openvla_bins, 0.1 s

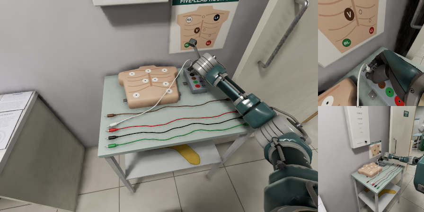R 171 -199 773, -40 8 91, 79 -48 38, 8, tips 15 31 124, 15 64 125, 7 43 69, -10 41 61, -21 40 56. Base. Head -10 50. Camera 529, 0 -64 -77

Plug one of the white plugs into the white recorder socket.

127 127 128 128 128 128 23 128 128 128 128 128 128 128 128 128 128 128 129 128 128 128 128 128 128 128 128
